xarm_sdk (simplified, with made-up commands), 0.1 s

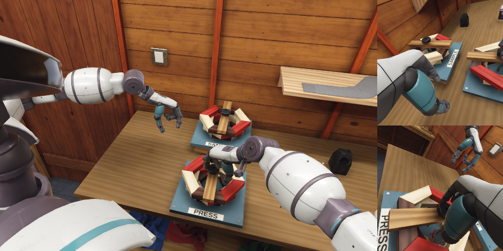R 582 -64 132, 2 13 -99, 15 98 13, 50, tips 21 11 153, 23 108 155, 8 55 93. L 643 225 183, -11 -24 -96, -90 43 -1, 32, tips 21 -22 153, 22 -94 155, 8 -54 93. Base. Camera 3 -376 839, 63 49 -60, 62 -78 1
right.set_servo_cartesian([581.5, -64.4, 132.0, 172.3, 0.0, 171.4])
right.set_gripper_position(359)
right.move_thumb(21.0, 10.8, 153.2)
right.move_index(23.2, 108.3, 154.7)
right.move_middle(8.5, 54.6, 93.0)
left.set_servo_cartesian([642.8, 225.1, 183.0, -179.5, -15.2, -115.4])
left.set_gripper_position(229)
left.move_thumb(21.3, -21.8, 153.3)
left.move_index(21.8, -94.5, 154.7)
left.move_middle(8.1, -53.9, 92.9)
base.move(0.0, 0.0, 0.0)

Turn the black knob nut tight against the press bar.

right.set_servo_cartesian([608.6, -72.0, 131.8, 172.2, 0.1, 170.9])
right.set_gripper_position(366)
right.move_thumb(20.9, 10.8, 153.2)
right.move_index(21.6, 109.5, 154.2)
right.move_middle(8.5, 54.8, 92.6)
left.set_servo_cartesian([643.6, 224.0, 182.4, -179.6, -15.3, -115.4])
left.set_gripper_position(227)
left.move_thumb(21.0, -21.5, 153.3)
left.move_index(21.8, -93.6, 154.7)
left.move_middle(8.0, -54.2, 92.4)
base.move(0.2, 0.0, 0.0)
